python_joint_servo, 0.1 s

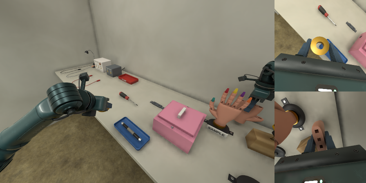R joints 79 55 -57 43 -113 102 -55, 516 -579 123, 0 0 -100, 62 -79 0, 28. L joints 53 39 -43 133 -141 101 53, 471 147 185, 71 -12 -69, -15 -99 1, 54. Torso joints 266. Base. Camera 119 -1 475, 85 -1 -53, -1 -100 0
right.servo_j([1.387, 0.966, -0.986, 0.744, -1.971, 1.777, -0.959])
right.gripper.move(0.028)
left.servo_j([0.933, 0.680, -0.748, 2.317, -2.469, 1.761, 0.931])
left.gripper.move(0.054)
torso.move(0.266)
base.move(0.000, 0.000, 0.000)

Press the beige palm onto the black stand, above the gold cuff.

right.servo_j([1.511, 0.962, -0.993, 0.738, -2.019, 1.848, -0.903])
right.gripper.move(0.000)
left.servo_j([0.933, 0.680, -0.747, 2.319, -2.469, 1.761, 0.932])
left.gripper.move(0.044)
